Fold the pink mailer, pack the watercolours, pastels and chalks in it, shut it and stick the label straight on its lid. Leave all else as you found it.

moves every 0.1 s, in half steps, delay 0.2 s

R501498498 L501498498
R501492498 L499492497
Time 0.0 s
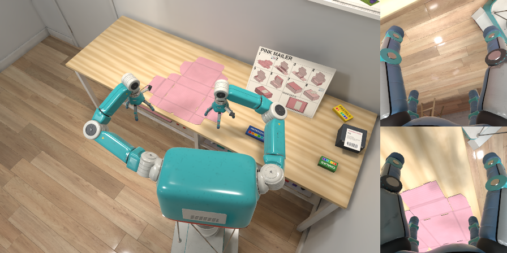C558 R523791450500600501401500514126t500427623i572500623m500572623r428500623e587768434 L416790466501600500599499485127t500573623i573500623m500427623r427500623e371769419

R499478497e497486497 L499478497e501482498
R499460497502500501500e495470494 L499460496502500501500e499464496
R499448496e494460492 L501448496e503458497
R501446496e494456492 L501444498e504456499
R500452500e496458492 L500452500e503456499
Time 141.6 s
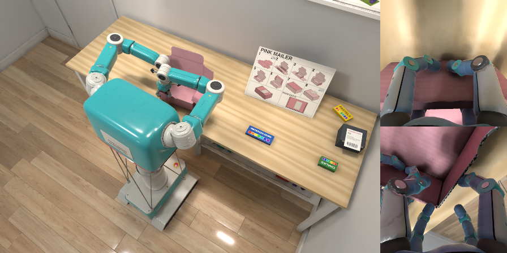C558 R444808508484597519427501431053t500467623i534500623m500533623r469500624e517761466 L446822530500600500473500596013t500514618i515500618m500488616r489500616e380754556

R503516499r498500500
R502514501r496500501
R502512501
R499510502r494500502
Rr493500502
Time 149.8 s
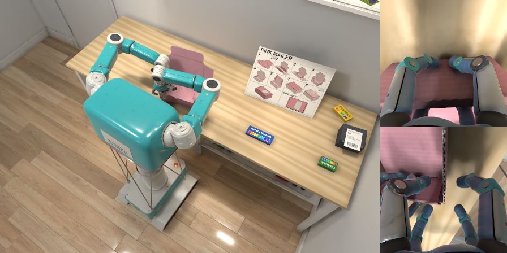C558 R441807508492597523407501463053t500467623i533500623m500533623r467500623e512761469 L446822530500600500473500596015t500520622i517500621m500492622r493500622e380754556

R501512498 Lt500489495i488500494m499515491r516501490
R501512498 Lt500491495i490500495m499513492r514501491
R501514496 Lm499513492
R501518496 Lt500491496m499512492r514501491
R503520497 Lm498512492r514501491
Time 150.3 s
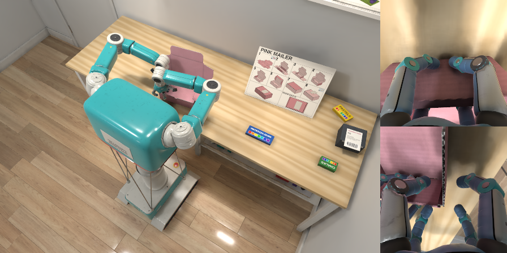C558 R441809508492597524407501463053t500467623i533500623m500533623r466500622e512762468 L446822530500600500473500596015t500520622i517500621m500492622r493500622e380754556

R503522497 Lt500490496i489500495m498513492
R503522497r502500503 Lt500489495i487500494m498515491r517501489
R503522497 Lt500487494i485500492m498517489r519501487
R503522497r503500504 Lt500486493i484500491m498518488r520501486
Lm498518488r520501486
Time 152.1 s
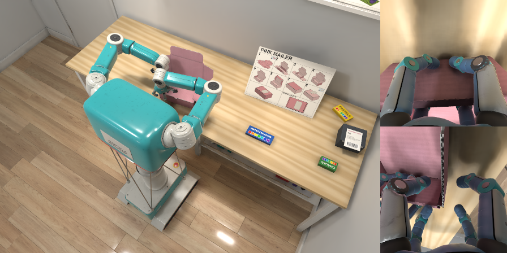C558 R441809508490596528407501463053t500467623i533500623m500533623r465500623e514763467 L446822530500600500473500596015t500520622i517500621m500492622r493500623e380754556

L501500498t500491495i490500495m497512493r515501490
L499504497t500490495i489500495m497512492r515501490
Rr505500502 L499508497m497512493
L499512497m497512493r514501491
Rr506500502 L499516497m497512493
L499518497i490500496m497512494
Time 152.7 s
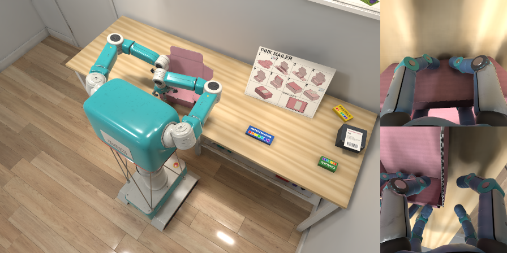C558 R441809508491596528407502463053t500467623i533500623m500533623r466500624e514763467 L446822530500600501473499596014t500519622i517500620m500492622r494500622e380754556

Lt500491497i489500496m500514492
hold
Rr506500501
hold
hold
L498506499t500496498i494500498m500507496r507500496
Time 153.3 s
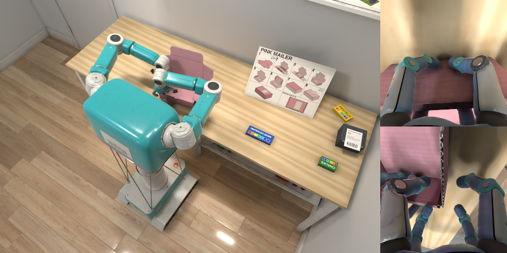C558 R441810508491596528407502463053t500467623i533500623m500533623r465500623e514763467 L446823530500600501472499596014t500519622i517500621m500492622r494500622e380755556

Rr507500502 L498498499t500500499i499500500m500501500r501500500
Rr507500502 Lt500501500i501500500m500499500r499500500
Lt500502500i503500500m500498500r498500500
L500500500t500503500i504500499m500497499r497500499
L500498500i503500500
Rr508500502 Lt500502500m500498500
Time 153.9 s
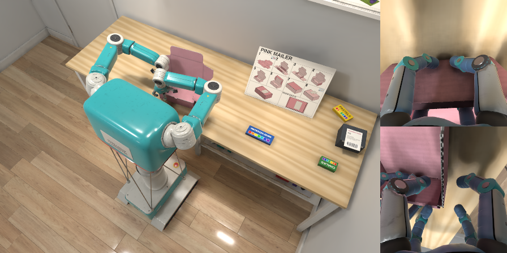C558 R441810508491596528407501463053t500467623i533500623m500533623r466500623e514763468 L446823530500600500473500596018t500521622i518500621m500490622r491500622e380754556

Li499500500
Li497500500
Lt500498500i496500500
Lt500496500
hold
L501498503t500497500
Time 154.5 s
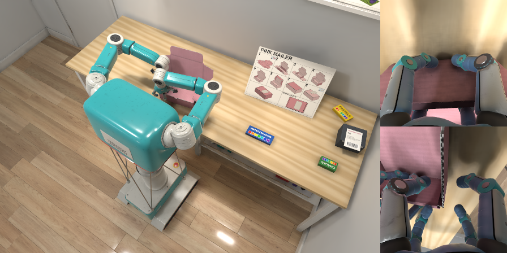C558 R441810508491596528407501463053t500467623i533500623m500533623r466500623e514763468 L446823530500600500473500596022t500523622i519500621m500488622r489500621e380754556

Rr508500502 L501500504i498500499
L501500503t500498499
Lt500498499i498500499
L502498501i498500499
hold
Rr509500502 Lt500502501i504500502m500502501r502500501
L502500501i505500502
L502502501t500502501m500503501r502500501
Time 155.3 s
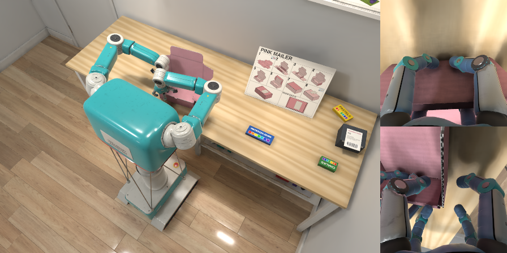C558 R441810508491596528407501463053t500467623i533500623m500533623r466500623e514763468 L446823530500600500473500596020t500521622i518500621m500488622r489500622e380755556

L499504502m500504500r504500501
L499504502m500505500
L499504502m500501500r505500500
L499504502t500493497i492500497m500509495r509500494
Lt500481491i476500487m500524482r524500481
Lt500473483i465500475m500535467r534500466
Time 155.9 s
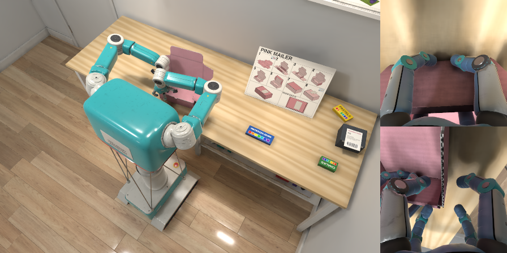C558 R441809508491596528407501463053t500467623i533500623m500533623r466500623e514763468 L446824530500600500473500596019t500523623i522500623m500491624r492500624e380755556

Lt500472482i467500475m500536465r535500464
Rr509500501 Lt500474483i468500476
Lm500535465
Lm500535466
Lt500486493i482500490m500521486r521500485
L498496499t500500501i499500500m500501500r501500500
Lt500501500i501500500m500499500r499500500
Lt500502500i503500500m500497500r498500500
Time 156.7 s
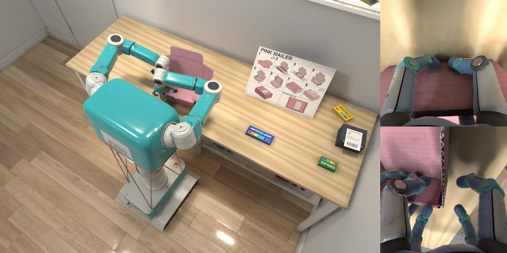C558 R441810508491596528407501463053t500467623i533500623m500533623r466500623e514763468 L446824531500600500472500596013t500519622i517500620m500493622r494500622e380756556

R501520496 Lt500503499i503500500m500497499r497500499
R501510498 Lt500503499i504500500m500497499r497500499
R498498499 Lt500503499m500497499r497500499
R498488499 Lt500501500i499500500
R497486497 L500496500t500497500i497500500m500498500r499500500
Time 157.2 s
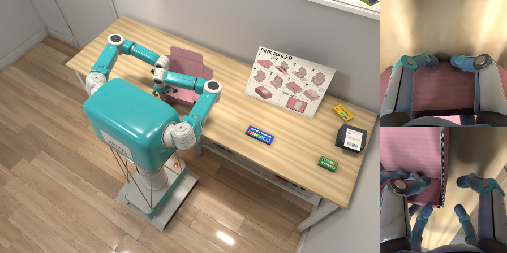C558 R441809508491596526407501463053t500467623i533500623m500533623r467500624e513763468 L446824530500600500473500596022t500523622i521500621m500489622r490500622e380755556

R496488499r501500499 Lt500495500
Rr495500499 Lt500497500m500497501r497500501
Rr493500499 Lt500498500
Lm500499500
Lr499500500
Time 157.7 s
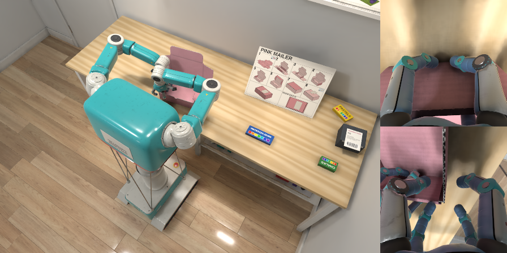C558 R441807508492597523407501463053t500467623i533500623m500533623r472500624e512761469 L446824531500600500473500596023t500521622i519500621m500486622r488500622e380755556

Lt500499500
R501498498r499500500 L499498496
hold
hold
hold
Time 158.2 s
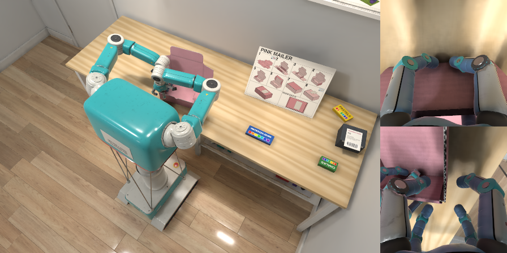C558 R441807508492597523407501463053t500467623i533500623m500533623r467500623e512761469 L446824530500600500473500596023t500520622i519500621m500485622r486500622e380755556

R498478499t500505500i496500501m500495500r505500500 Lt500507500i507500501m500488501r488500500
R505456497 L499496497500498500500t500514501i513500502m500483501r481500501
R538452487t500502500i499500500m500498500r502500500e536470484 L500494500500490500500i513500502
R574462479499500502500t500506498i492500497m500491497r508500497 L503494503500482500500m500491500
R594466488501498509500t500501500i498500500m500499500r501500500 L506500500500486500500t500502500
R597468504501498517500 L505504497i502500500m500498500
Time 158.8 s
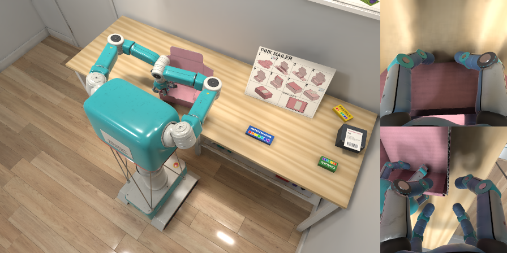C558 R444800507493597523407501463045t500471623i530500623m500529623r471500623e515757468 L446824530500600500470500595047t500532623i529500623m500471623r471500623e380755556

R598470514503498524500t500498501i502500501 L503508497
R598472516502498526500 L503510497i501500500m500499500
R600480509504498527500 Lr498500500
R603486499504498527500 L499508497
R604494489504498527500 Lm500497501r496500501
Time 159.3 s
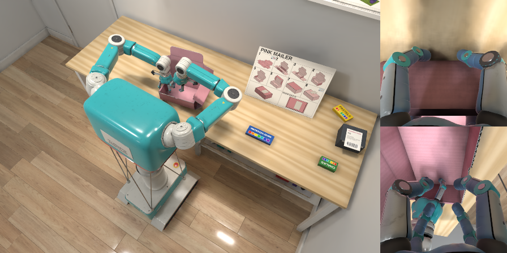C558 R470792508476594524409487462042t500472623i528500623m500528623r472500623e537759450 L448825530500600500464500593052t500534623i533500623m500468622r469500623e381756556

R602502484504498527500
R594522482504498527500 Lm500496502
R588544482504498528500 Lr495500502
R577562482504498528500
R564568485503498524500 Lm500495502r494500502
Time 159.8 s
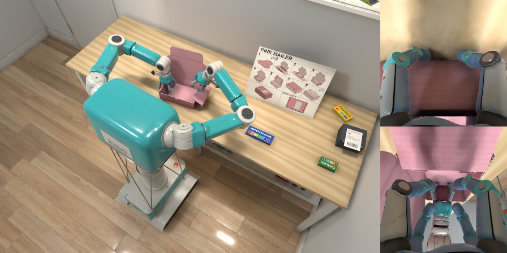C558 R499794505451583527416464459043t500472623i528500623m500528623r472500623e551771424 L448825530501600500464500593052t500534623i533500623m500469622r469500622e381756556

R537544491501498515500
R511514497 Lm500494502r493500502
hold
Lm500493503r492500503
hold
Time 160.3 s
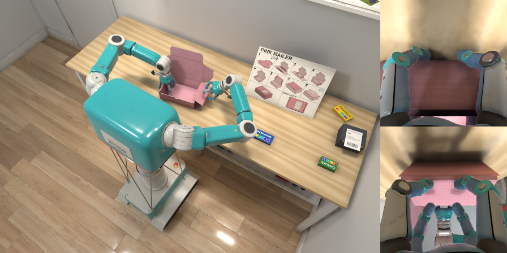C558 R510805503438574528423452457043t500472623i528500623m500528623r472500623e551779417 L448825530501600500464500593052t500534623i533500623m500469622r469500622e381756556

hold
Lm500492502r491500502
R499496502 Lm500491502r490500502
hold
Lr489500502
Lm500490502
Lr489500502
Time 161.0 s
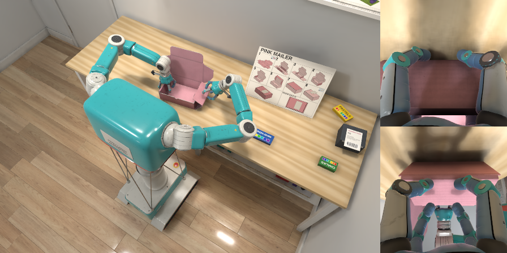C558 R509805503439574528423452457043t500472623i528500623m500528623r472500623e551778417 L448824530501600500464500593052t500534623i533500623m500469623r468500623e381756556

R505508497504500508500 Lm500489502r489500502
R515528492510500520500 Lr489500502
R513538492514500530500 Lm500489502
R498528499512500529500 Lm500489502r489500502
R481510508511500525500
R470498514510500520500e487524502 Lm500488502
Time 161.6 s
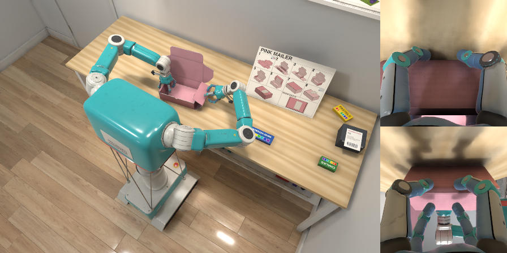C558 R511811502428561532431444453043t500472623i528500623m500528623r472500623e549785413 L448824530501600500464500593053t500534623i533500623m500468623r467500623e381756556

R469492513506500514500
R469488513503500509500
R469486513
R468484515
R470488514497500495500 Lr490500501
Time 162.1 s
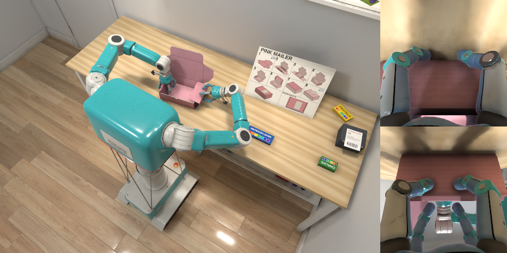C558 R503810506420548536440438449043t500472623i529500623m500528623r472500623e546792414 L448824530501600500464500593055t500534623i533500623m500466623r466500623e381756556

R481494508495500484500
R488498505491502476500
R491500503489502475500
R490502505489500475500i499500500 Lm500491502r493500501
R490504505489500475500i499500501 Lr494500501
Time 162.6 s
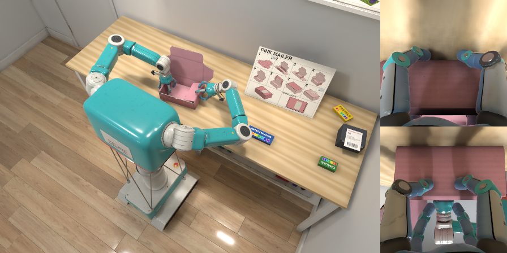C558 R498809508427560533432444453043t500472623i529500623m500528623r472500623e546788418 L448824530501600500464500593055t500534623i533500623m500466623r464500623e381756556

R491504503487500475500 Lr495500501
R491506503488500473500i498500501
R491504503490500474500 Lr496500501
R491506503489500475500 Lr497500502
R493504502492500481500
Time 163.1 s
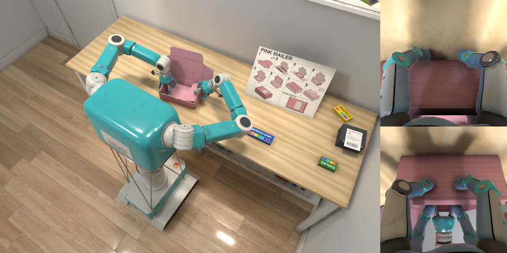C558 R497811509444579526420457458043t500472623i529500623m500528623r472500623e547780425 L448824530501600500464500593055t500534623i533500623m500466623r463500623e381756556

Lm500492502r498500501
Lr498500501
Lr499500501
Ri497500499
R496504501496500492500e498486512 Lm500493501r500500501
R493508502488500477500
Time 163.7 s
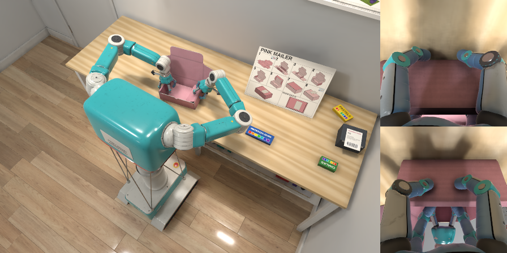C558 R497812509453585522416464460043t500472623i529500624m500528623r471500623e547776430 L448824530501600500464500593055t500534623i533500623m500465623r464500624e381756556

R493508502485500468500m500500499 Lm500494501r500500501
R493510502484500465500 Lr501500500
R496510501484502465500
R497512501485502468500 Lm500495501
R500512500486500470500m500500501 Lr502500500
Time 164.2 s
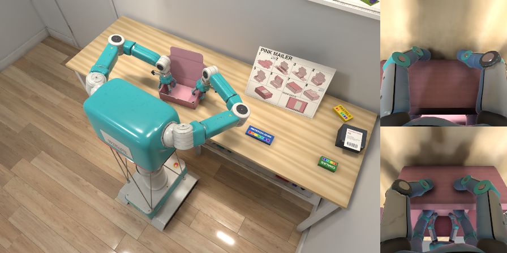C558 R496814509471595513410478462043t500472623i528500623m500528623r471500623e544770438 L448824530501600500464500593056t500534623i533500623m500465623r464500624e381756556

R500512500488500471500 Lm500496501
R500510500490500478500
Ri501500500r501500500 Lr503500500
Lm500497502
Lr504500501
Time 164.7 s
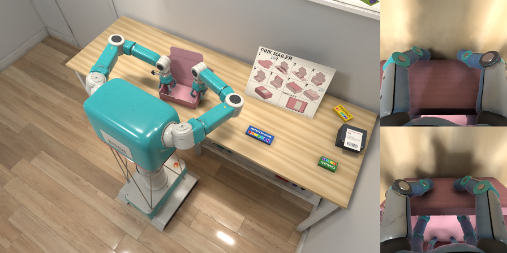C558 R496818509497600502407498464044t500472623i527500623m500529623r471500623e538765448 L448824530501600500464501593056t500534623i533500623m500465623r464500623e381756556

L496510499m500498502
R500498500499500497500t500506500i495500500m500494500 Lr504500500
R503502499497500495500
R503506499498500493500t500506500m500499500 Lm500498501r505500500
R505508497t500506500i495500500m500501499
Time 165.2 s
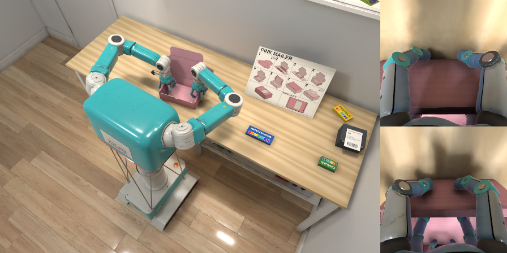C558 R496818509499600501407499464040t500475623i526500623m500528624r471500623e537765449 L448824530501600500464501593055t500534623i533500623m500465624r465500624e381756556

R503506497t500506500i495500500
R503506499t500506500i495500500 Lm500499501r505500499
R500506500t500506500i495500500 L494494500
R500504500t500500499i495500500 L491466501
R498502499t500499499i495500500 L493430502m500501500r499500500
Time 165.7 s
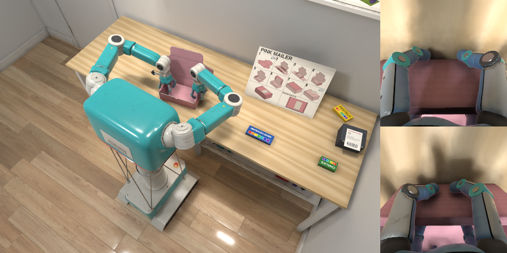C558 R497820509502600500407502465031t500483624i519500623m500528623r472500623e537766449 L448824530501600499464501593055t500534623i533500623m500465624r467500623e381756556

R499502497i495500500 L496402499m500502499
Rt500513494i485500492m500484494r516500494 L500402500r497500500e499440497
Rt500523487i471500479m500469484r532500483 L501416498
R498498499t500528480i465500467m500461473r539500473 L513434479501500498500
Rt500519485i472500474m500471480r530500479 L535450444502500492500
